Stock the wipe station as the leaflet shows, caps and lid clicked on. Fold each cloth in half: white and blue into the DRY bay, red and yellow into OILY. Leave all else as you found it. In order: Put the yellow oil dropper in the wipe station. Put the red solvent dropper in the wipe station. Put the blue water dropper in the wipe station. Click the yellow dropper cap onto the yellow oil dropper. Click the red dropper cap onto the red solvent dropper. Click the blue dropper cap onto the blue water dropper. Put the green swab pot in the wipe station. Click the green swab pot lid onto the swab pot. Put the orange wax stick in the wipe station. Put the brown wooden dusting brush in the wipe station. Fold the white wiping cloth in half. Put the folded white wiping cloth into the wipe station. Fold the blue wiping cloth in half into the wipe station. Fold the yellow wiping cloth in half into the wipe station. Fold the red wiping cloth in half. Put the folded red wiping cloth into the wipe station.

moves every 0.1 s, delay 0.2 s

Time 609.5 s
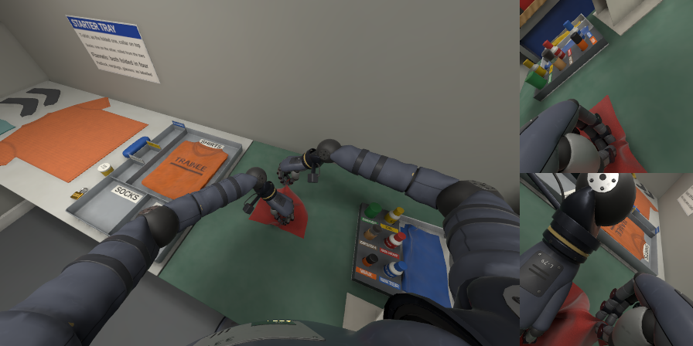C550 R532644363499600501409499540000t515539623i521554625m504555625r487549622l473551609e613582302 L526667334502600499408502540000t516456622i521442625m504443625r487447622l472445610e447600297 E492550

L498502500500500501500i500509497l500501500
L497501500t500493497m500504498r500501500
L497499500m500503499
L499496500
L500494500
L500492500
L500492500
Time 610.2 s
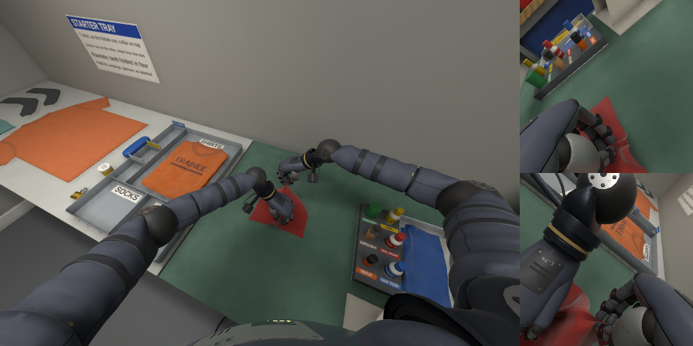C550 R532644363499600500409499540000t515539623i521554625m504555625r487549622l473551609e613582302 L526666334501600499408501540000t516457622i522443625m504443625r487448622l472446610e446599297 E492550

L500492500
L500493500
L500493500
L500494500
L500495500
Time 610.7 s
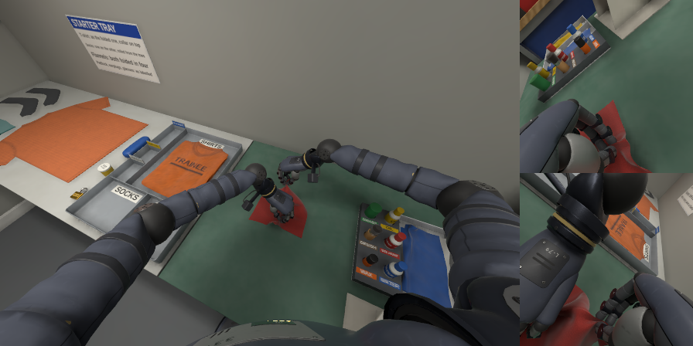C550 R532644363499600500409499540000t515539623i521554625m504555625r487549622l473551609e613582302 L525662334501600499408501540000t516457622i522443625m504443625r487448622l472446610e445598298 E492550

L500496499
hold
hold
L500500500
hold
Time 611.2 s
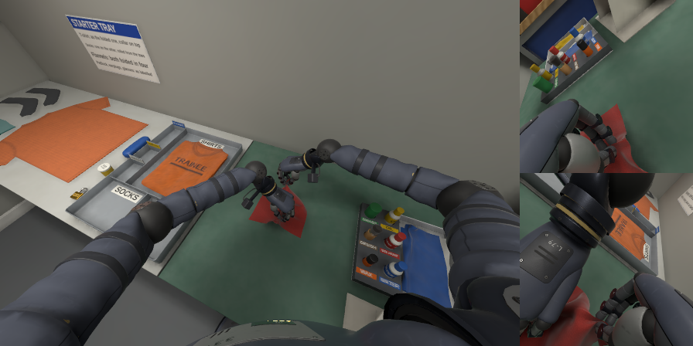C550 R532644363499600500409499540000t515539623i521554625m504555625r487549622l473551609e613582302 L525660334501600499408501540000t516457622i522443625m504443625r487448622l472446610e444598299 E492550

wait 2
R501500501 L500498500
R502500502 L499496499
R502499504 L499494499
R503498505 L499493499
R504498506 L499491499
R505498507 L498490499
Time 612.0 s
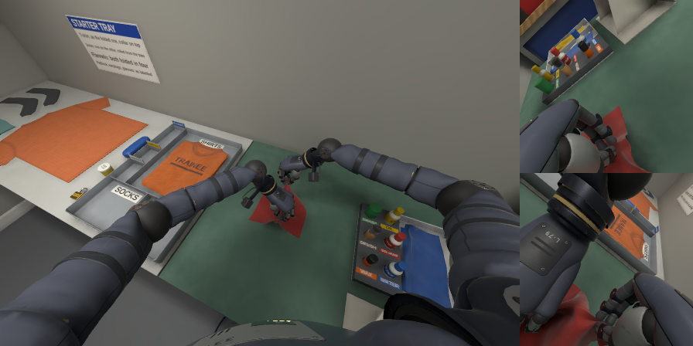C550 R533644364499600501409499540000t515539623i521554625m504555625r487549622l473551609e613582302 L525657333501600499408501540000t516457622i522443625m504443625r487448622l472446610e443597299 E492550

R505498508 L498489499
R506497508 L498488499
R505496508 L498487499
R505496507 L498487499
R504495506 L499487499
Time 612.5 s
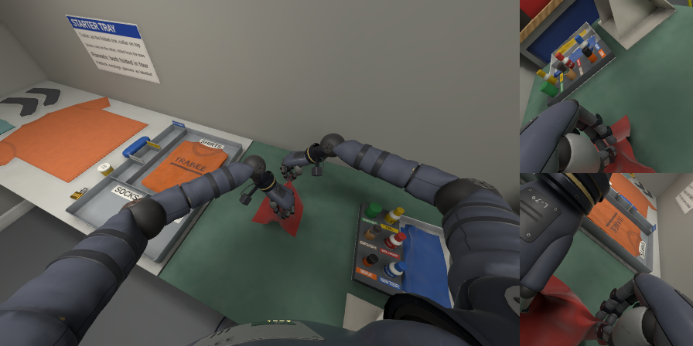C550 R536643369499600500409499541000t515539623i521554625m504555625r487549622l473551609e612582303 L524651333501600499408501540000t516457622i522443625m504444625r487448622l472446610e440595300 E492550

R505494506 L499487499e495492504
R504494505 L499487499
R504493504 L498487499
R503493503 L498486499
R503493503 L499487500
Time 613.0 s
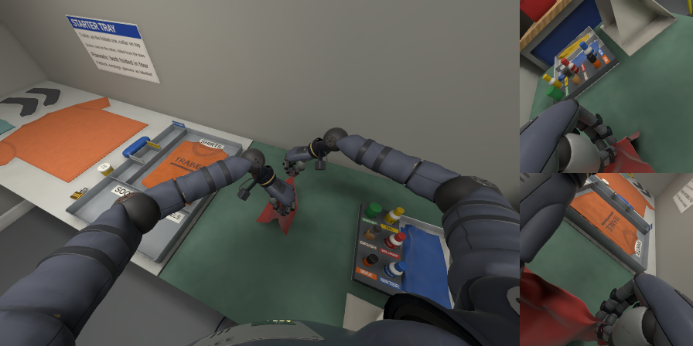C550 R538640371499600500409499540000t515539623i521554625m504555625r487549622l473551609e612581304 L524645332501600499408501540000t516457622i522443625m504444625r487448622l472446610e438592301 E492550

R502492502 L499487499
R502491502 L499487500
R502492501 L499488500
R501493500 L499490499
R501493500 L499491500
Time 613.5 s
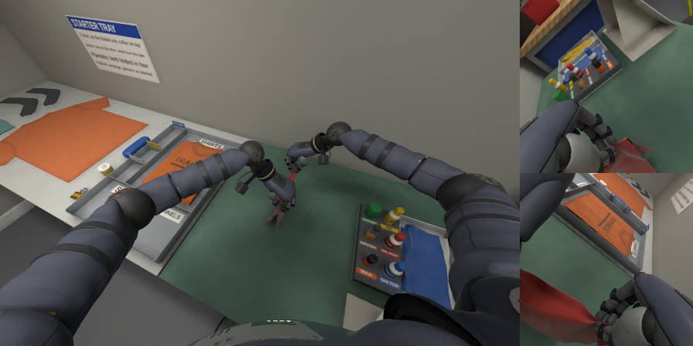C550 R540635373499600501409499540000t515539623i521554625m504555625r487549622l473551609e613579304 L523637332501600499408501540000t516457622i522443625m504444625r487448622l472446610e436589303 E492550

R501494500 L499492500
R501495500 L500493500
R501495500 L500493500
R501496501 L500494500
R501497500 L499496500
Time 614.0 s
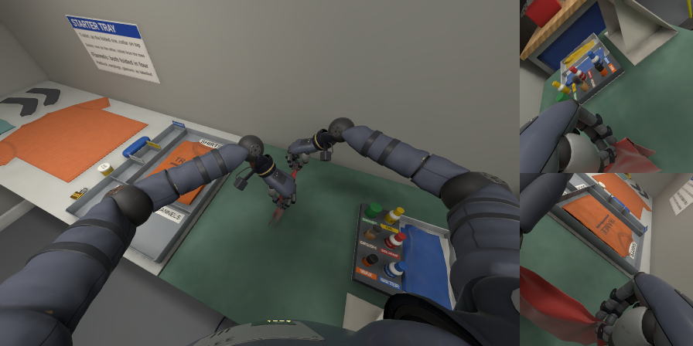C550 R540632373499600501409499540000t515539623i521554625m504555625r487549622l473551609e613578304 L523632332501600499408501540000t516457622i522443625m504444625r487448622l472446610e435587303 E492550

hold
hold
hold
hold
hold
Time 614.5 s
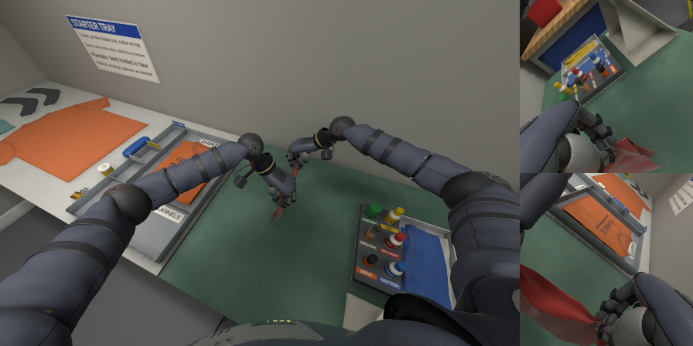C550 R541631373499600500409499540000t515539623i521554625m504555625r487549622l473551609e614577304 L522631332501600499408501540000t516457622i522443625m504444625r487448622l472446610e435587304 E492550

hold
hold
hold
hold
hold
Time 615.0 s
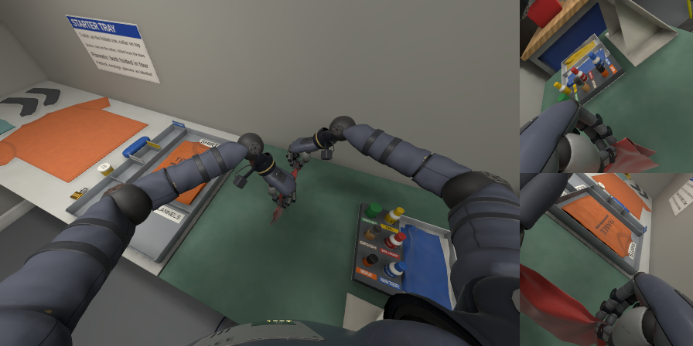C550 R541631373499600500409499540000t515539623i521554625m504555625r487549622l473551609e614577304 L522631332501600499408501540000t516457622i522443625m504444625r487448622l472446610e435587304 E492550

hold
hold
hold
hold
hold
